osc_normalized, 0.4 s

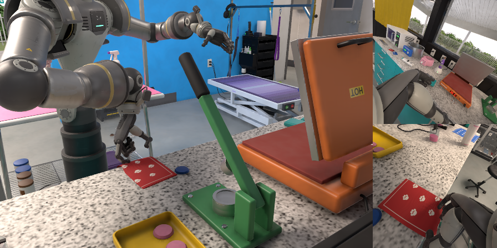R 360 -246 19, 49 10 -87, -58 -70 -41, 34, tips 13 10 91, 12 75 93, 5 37 62, -8 34 56, -17 33 50. L 511 186 259, 10 -88 -46, -98 -15 9, 81, tips 13 10 103, 18 -89 104, 3 -90 105, -11 -90 102, -24 -88 86. Camera 657 -944 390, -22 91 -36, 97 22 -2

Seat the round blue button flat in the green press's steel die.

[0.084, 0.092, 0.136, -0.207, 0.016, 0.273, 0.21, 0.000, 0.000, 0.000, 0.021, -0.031, -0.010, 0.000, 0.000, 0.000, 0.000, 0.000, 0.000, 0.000, 0.000, 0.000, 0.000, 0.000, 0.000, 0.000, 0.000, 0.000, -1.00, 0.000, 0.000, 0.000, 0.000, 0.000, 0.000, 0.000, 0.000, 0.000, 0.000, 0.000, 0.000, 0.000, 0.000, 0.000]
